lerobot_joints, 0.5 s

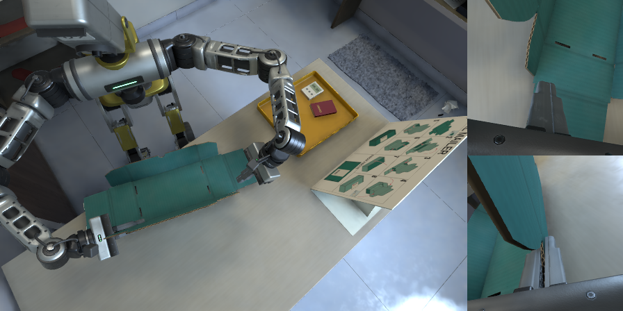R joints 91 43 -92 75 -22 62 -65, 529 -85 70, -4 93 -36, 97 -5 -24, 3. L joints 105 51 -93 74 -51 86 -65, 515 232 84, 0 -57 -82, -100 0 0, 0. Torso joints 236. Base. Camera 715 84 854, -33 19 -92, 38 92 5
{"right_j1.pos": 90.7, "right_j2.pos": 43.2, "right_j3.pos": -92.2, "right_j4.pos": 74.6, "right_j5.pos": -21.9, "right_j6.pos": 62.4, "right_j7.pos": -65.5, "right_grip.pos": 2, "left_j1.pos": 104.9, "left_j2.pos": 51.2, "left_j3.pos": -93.4, "left_j4.pos": 73.5, "left_j5.pos": -51.4, "left_j6.pos": 86.0, "left_j7.pos": -65.4, "left_grip.pos": 0, "t1.pos": 236.3, "forward.pos": 0.0, "left.pos": 0.0, "turn_left.pos": 0.0}

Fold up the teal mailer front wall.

{"right_j1.pos": 86.8, "right_j2.pos": 45.5, "right_j3.pos": -89.5, "right_j4.pos": 77.8, "right_j5.pos": -24.2, "right_j6.pos": 59.3, "right_j7.pos": -80.1, "right_grip.pos": 0, "left_j1.pos": 104.9, "left_j2.pos": 51.2, "left_j3.pos": -93.4, "left_j4.pos": 73.6, "left_j5.pos": -51.4, "left_j6.pos": 86.0, "left_j7.pos": -65.3, "left_grip.pos": 0, "t1.pos": 236.1, "forward.pos": 0.0, "left.pos": 0.0, "turn_left.pos": 0.0}
